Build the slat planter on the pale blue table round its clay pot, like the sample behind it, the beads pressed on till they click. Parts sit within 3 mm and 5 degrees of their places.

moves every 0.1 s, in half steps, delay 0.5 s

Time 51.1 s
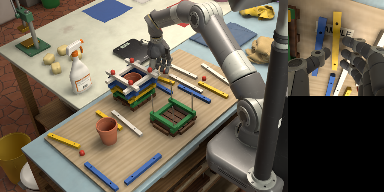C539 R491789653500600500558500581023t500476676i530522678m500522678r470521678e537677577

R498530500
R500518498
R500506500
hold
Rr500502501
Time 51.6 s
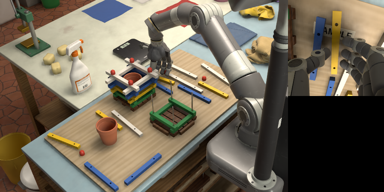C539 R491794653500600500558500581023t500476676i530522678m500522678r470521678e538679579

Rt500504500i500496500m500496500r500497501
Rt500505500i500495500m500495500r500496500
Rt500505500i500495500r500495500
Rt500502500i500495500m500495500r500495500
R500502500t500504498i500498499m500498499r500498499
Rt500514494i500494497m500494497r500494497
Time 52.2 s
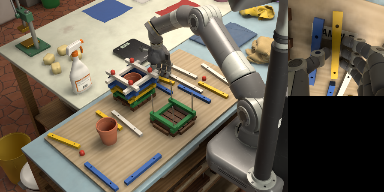C539 R491797653500600500558500581022t500476676i530521678m500521678r470520678e537681579

Rt500523490i500490496m500491496r500490496
Rt500525489i500488495m500489496r500488495
Rt500523489
hold
Rt500522490
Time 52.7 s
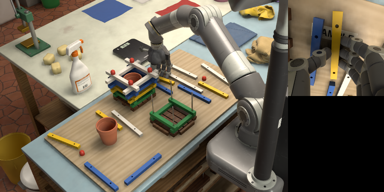C539 R491798653500600500558500581014t500479676i530517678m500517678r470516678e537681580

Rm500488496
hold
R500496500
R500480500
R500458498
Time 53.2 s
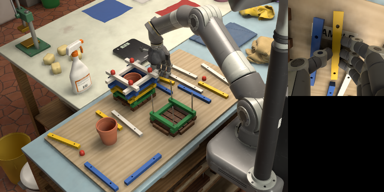C539 R491798653500600500558500581012t500481675i530517678m500517677r470516678e537681580

R502424494
R504396488500498500500
R506384474500486500500
R508386456500470500500
R514396436500458498500e538418444
R518408418500450498500
R522424404500446498500
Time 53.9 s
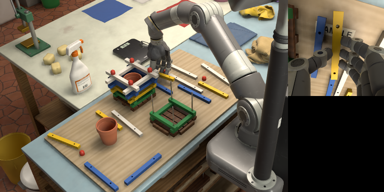C539 R491785652500600500558500581012t500481675i530517678m500517678r470516678e539672575

R524440394500446498500
R524456386500446498500
R526470382500446500500
R526482378498446500500
R526490376498446498500
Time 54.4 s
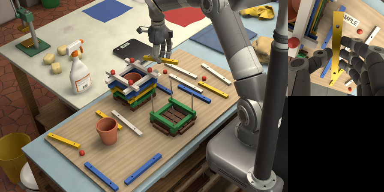C539 R495757636500600502526498597012t500481675i530517678m500517678r470516678e550649557

R526500376500446498500
R528510378500448500500
R528522384498448500500
R524530394498452500500
R516532424498468500500
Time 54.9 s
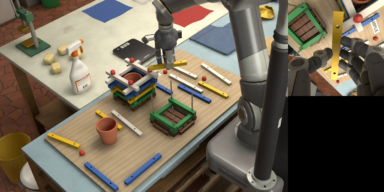C539 R503747604499600504474496597012t500481675i530517678m500517678r470516678e561633530

R510528456498486500500
R504516484
hold
R500500500
hold
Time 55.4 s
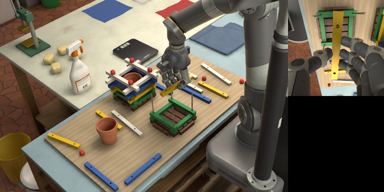C539 R510752572497600504433494574012t500481675i530517678m500517678r470516678e566627507

R502500500
R506500494
R510502488
R512504486498500498500
R510506490
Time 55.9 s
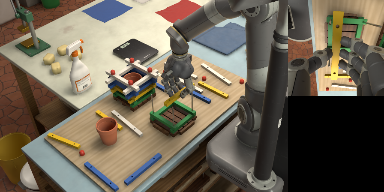C539 R511755569497600504430495572012t500481675i530517678m500517678r470516678e566627507

R504508496
R502510498
R500516498
R500526500
R500550500
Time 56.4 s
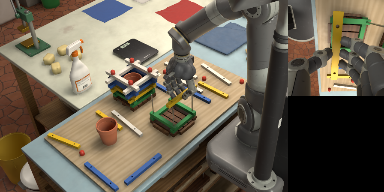C539 R513756566497600503430496572012t500481675i530517678m500517678r470516678e566627505

R500572500
R500582500
R500582500
R500566500
R500546500t500516493i500490496m500491496r500490496
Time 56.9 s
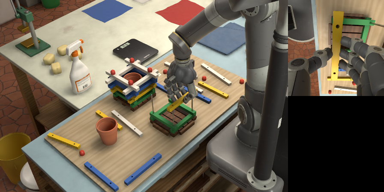C539 R513761566497600503430496572012t500481675i530517678m500517678r470516678e566628508

R500522498t500506498i500497499m500497499r500497499
R500506498t500499500i500501500m500501500r500501500
Rt500498500i500502500m500502500r500502500
Rt500497500i500503500m500503500r500503500
Rt500497500i500503500m500503500r500503500
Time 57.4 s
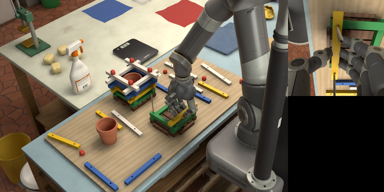C539 R513783566498600502430497572012t500481675i530517678m500517678r470516678e559633529

hold
Ri500502500m500502500r500503500
Rt500499500i500502500m500502500
Rt500499500
hold
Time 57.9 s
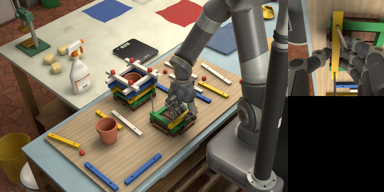C539 R513784566497600502430496572019t500477675i530520678m500520678r470520678e558633530

Rt500499500
hold
R500496500
R500482500
R500462500500496500500t500498500i500502500m500502500r500502500
R494430500500480500500
R480404500500460500500
R454400496500448498500
R428412494498444498500
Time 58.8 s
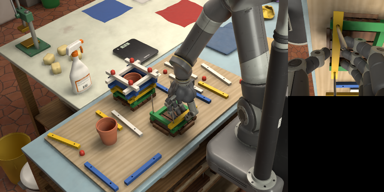C539 R513783566497600502430497572024t500475676i530523678m500523678r470523678e559632528

R404436494498442498500
R390460492498442498500
R380484490498444498500e466522578
R376498490498444500500e456530590
R380508492500444500500e444538588
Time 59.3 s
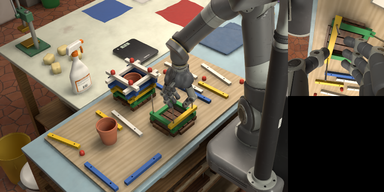C539 R506761565497600502411496546028t500473676i530525678m500524678r470524678e564628512

R382518488500444500500
R382526488500444500500
R382530490500444502500
R384534490502444502500
R386536490502444502500
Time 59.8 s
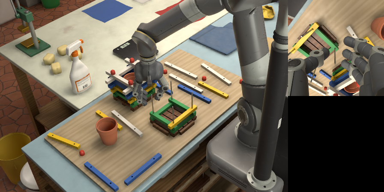C539 R475753563499600500400499493028t500473676i530525678m500524678r470525678e552635532

R386540490502444502500
R388544490502446502500
R390546490502456502500
R390548492502468502500
R394548492502484502500
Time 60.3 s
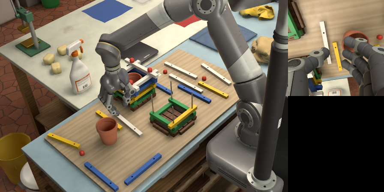C539 R442761559500600499419500442028t500473676i530525678m500524678r470525678e528653548

R402550492
R416544494
R432538496500500502500
R438534498
R446534498
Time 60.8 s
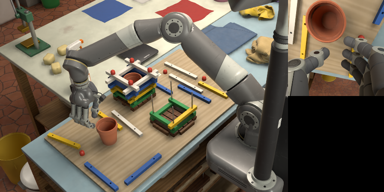C539 R414773556501600500448500415028t500473676i530525678m500524678r470525678e507672549

R460532496
R478520498
R492506502502500502500
hold
hold
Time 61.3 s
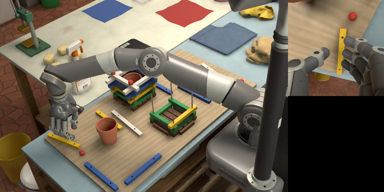C539 R390786554501600499449500414028t500473676i530525678m500524678r470525678e485704537

R498502500
R498516498
R500532498
R500536500
R500530502
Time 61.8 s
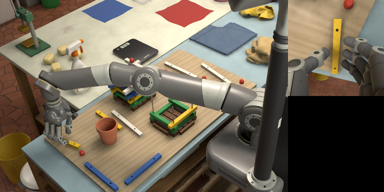C539 R386789554500600500449500414028t500473676i530525678m500524678r470525678e482710533

R500518500
R500506500
hold
hold
hold
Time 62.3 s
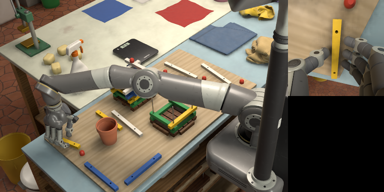C539 R386796554500600500449500414028t500473676i530525678m500524678r470525678e482714533

Rt500508500i500492500m500492500r500492500
R500500500t500502500i500499500m500499500r500499500
Rt500509497i500495498m500495498r500495498
Rt500504500i500495500m500495500r500495500
Ri500496501m500496501r500496501
Rt500497501i500501501m500502501r500502501
Rt500507497i500498498m500498498r500498498
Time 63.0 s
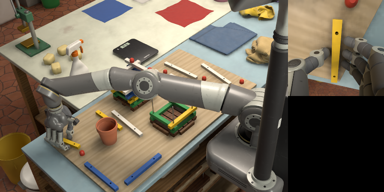C539 R386798554500600500449500414022t500476676i530521678m500521678r470521678e482715533

Rt500517492i500493496m500493496r500492496
Rt500522490i500489496m500489496r500488496
Ri500489496r500489496
Ri500488496m500489496r500488496
hold
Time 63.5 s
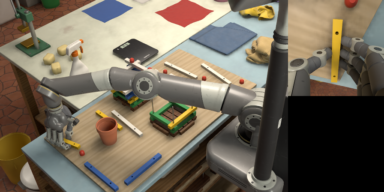C539 R386797553500600500449500414017t500479676i530519679m500519678r470519679e482715533

hold
R500480500
R502456502500502500500
R512422504500520500500
R526402508498538500500
R544402514498544502500e550390544
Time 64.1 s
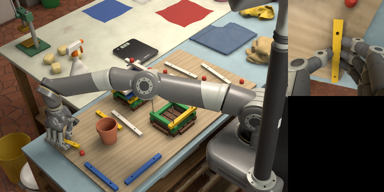C539 R386798553500600500449500414012t500482674i530518677m500518677r470518677e482715533

R560418518498544502500
R572428522498544500500
R584432526498546500500
R594438530498550500500
R604444534498552500500
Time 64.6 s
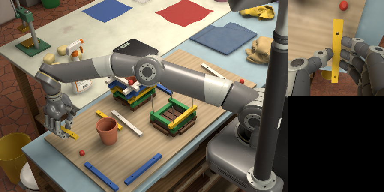C539 R390779555499600500434499425012t500482674i530518677m500518677r470518677e485702536

R610452534498552500500
R612458534498554500500
R614464536498554500500e594428492
R616470538498552500500
R616476538498552500500
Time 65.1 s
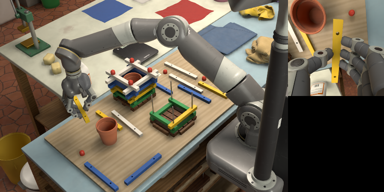C539 R415759563497600500405497467012t500482674i530518677m500518677r470518677e512665547

R616480536500554500500
R618486536500554500500
R618494538500552500500
R616504538500552500500
R610516534500550500500
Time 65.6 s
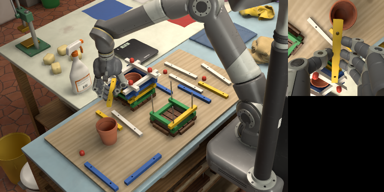C539 R447750574495600501402495519012t500482674i530518677m500518677r470518677e538645543

R590526528500540500500
R554532518500522498500
R522528508500508498500
R506514502
R502502500
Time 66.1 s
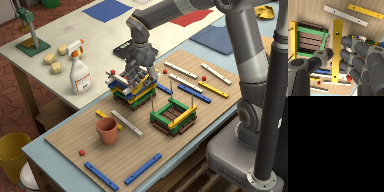C539 R480750584495600504424493564012t500482674i530518677m500518677r470518677e555634531

hold
hold
R506500494
R514502490
R516504492498500498500
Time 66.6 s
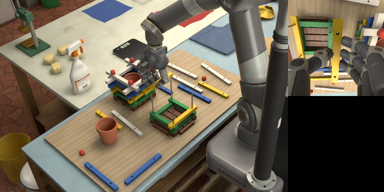C539 R487755587495600504431494572012t500482674i530518677m500518677r470518677e556634531

R512506494
R506508498
R502510498
R500516500t500518492m500488496r500488495
R498528500
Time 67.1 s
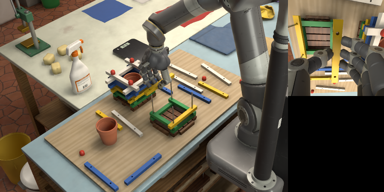C539 R490756585496600504431494572012t500482674i530518677m500518677r470518677e557633530

R500550500
R500570500e486520542
R500582500
R500582500
R500566500
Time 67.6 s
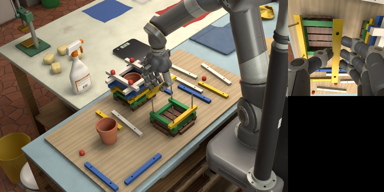C539 R490760585497600503431495572012t500482674i530518677m500518677r470518677e556634532

R500546500t500514495i500491497m500491497r500491497
R502522500t500505498i500497499m500497499r500497499
Rt500499500i500501500m500501500r500501500
Rt500498500i500502500m500502500r500502500
Ri500502500m500502500r500502500
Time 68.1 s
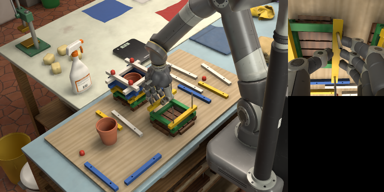C539 R490779585497600503431496572012t500482674i530518677m500518677r470518677e551640542

hold
hold
hold
R500484500
R498462500500496500500t500501500i500499500m500499500r500499500
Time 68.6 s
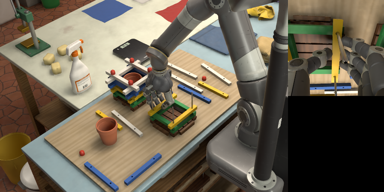C539 R490784585496600504431495572017t500479675i530520678m500520677r470520677e549642546

R494430502500482500500t500499500i500501500m500501500r500501500
R484406506500464500500t500498500
R464400514498454498500t500497501
R444406522498450498500
R422424528498448498500t500498501
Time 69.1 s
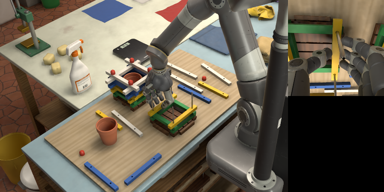C539 R490780585496600504430495571018t500480675i530520678m500520677r470520677e550640543

R406442528498450498500m500501501
R392466528498450498500
R386488526500448498500
R384512518500448498500e428568562
R388532508502448498500e422574554
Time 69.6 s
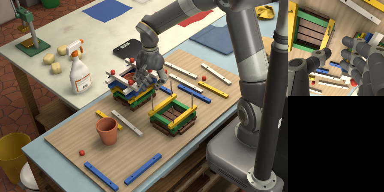C539 R478754589496600502407496536021t500477675i530521678m500521677r470521678e553638540

R398556496502448500500
R412574482502450500500
R434590470502450500500
R452600462502448500500
R472602462502450500500
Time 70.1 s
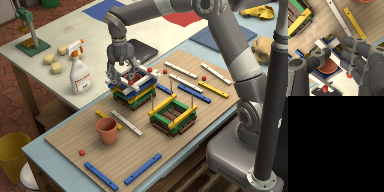C539 R450752594498600499400498492023t500477676i530521678m500522678r470521678e539650553

R488598466502456502500
R498576476500472502500
R502548488500488502500
R502522496
R502506500500500500500
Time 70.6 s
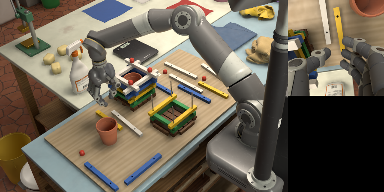C539 R431778586501600500419500442023t500477676i530521678m500522678r470521678e518672561

hold
hold
R500516500
R500532498
R500538500
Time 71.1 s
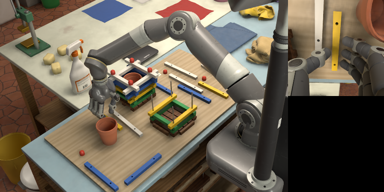C539 R430790583500600500427500431023t500477676i530521678m500522678r470521678e517676563

R500530500
R500518500
R500506500
hold
Rt500503500i500497500m500495499r500497500
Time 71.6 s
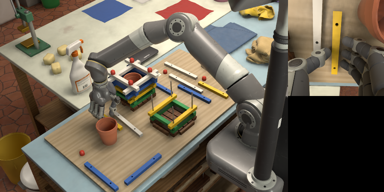C539 R430795583500600500427500431023t500477676i530521678m500522678r470521678e515679564

Rt500504500i500496500m500494499r500496500
Rm500495500
R500500500t500504500i500496500m500496500r500496500
Rt500499500i500496500m500501500r500496500
Rt500504499i500499500m500498499r500499500
Rt500514495i500495498m500493498r500495498
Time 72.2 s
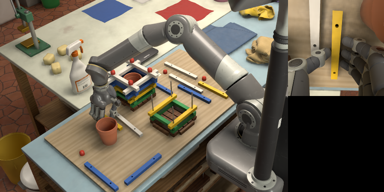C539 R430798583500600500427500431021t500477676i530521678m500521678r470521678e514680564

Rt500523490i500491496m500488496r500491496
Rt500524488i500488495m500487495r500489495
Ri500487495m500486495r500487495
Rt500523490
Rt500522490
hold
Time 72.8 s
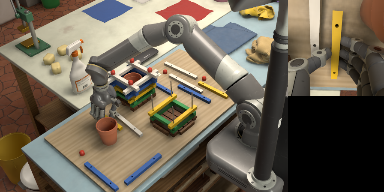C539 R430798583500600500427500431013t500480676i530517678m500517678r470517678e514680564

R500498500
R500482500e508494502
R502460500
R504428500
R508402496
R532396488
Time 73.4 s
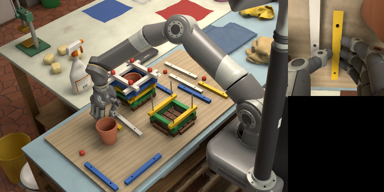C539 R430797583500600500427500431012t500482675i530517678m500517678r470517678e514680564

R560404480
R582420474498500500500
R596436468e588422472
R602448464498500500500e590426464
R606458462e588430452
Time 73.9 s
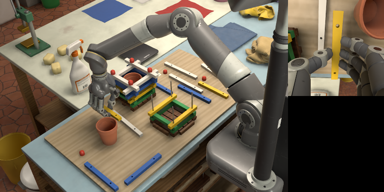C539 R434777582500600500427500431012t500482675i530517678m500517678r470517678e522668560

R610466462
R610472462
R608480462498498500500
R602486464
R578496474
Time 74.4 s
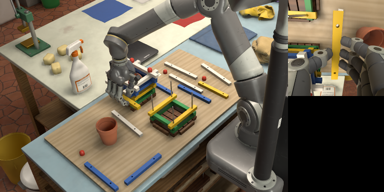C539 R460759573498600500428499431012t500482675i530517678m500517678r470517678e546646550

R546504484
R520506494
R508502500498500498500
R502500500
hold
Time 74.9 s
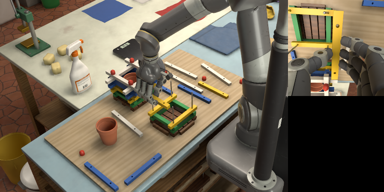C539 R487754564497600500428498430012t500482675i530517678m500517678r470517678e563632528

R500500502
R506500508498500502500
R510502516496500504500
R510504516
R508506512498500502500
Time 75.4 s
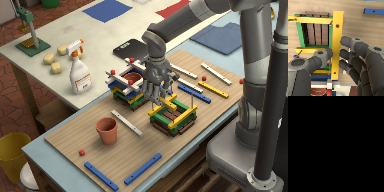C539 R490755563498600499428498431012t500482675i530517678m500517678r470517678e564631526

R504508506
R502510502
R500514500
R500520500
R500540500
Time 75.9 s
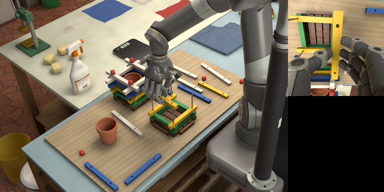C539 R492756566496600496428495431012t500482675i530517678m500517678r470517678e565632528

R500560500
R500572500
R500572500
R500556500
R500538500502500502500t500516493i500490496m500489496r500490496
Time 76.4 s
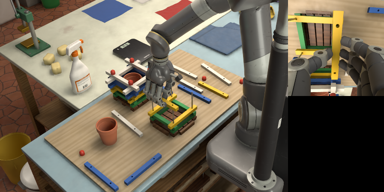C539 R492762566496600496428495431012t500482675i530517678m500517678r470517678e564633533

R500518498t500506498i500496499m500496499r500497499
Rt500499500i500501500m500501500r500501500
Rt500498500i500502500m500502500r500502500
Rt500497500i500504500m500503500r500503500
Rm500503500r500503500
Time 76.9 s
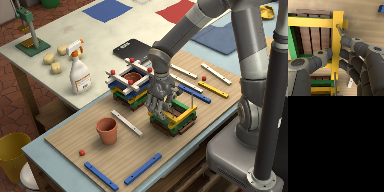C539 R492779567496600496428494431012t500482675i530517678m500517678r470517678e559639545

Rt500498500
Ri500502500m500503500r500502500
Rt500498500
Rr500501500
Ri500501500r500501500
